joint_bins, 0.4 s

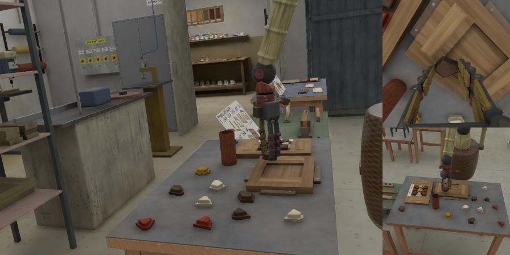R joints 7 18 39 102 -1 22 -56, 500 -58 78, 0 -1 -100, -76 65 0, 51. Torso joints 312. Base. Camera 171 1156 469, 45 -86 -22, -89 -44 -11

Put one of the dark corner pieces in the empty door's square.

125 129 131 130 126 123 126 87 128 128 128 128
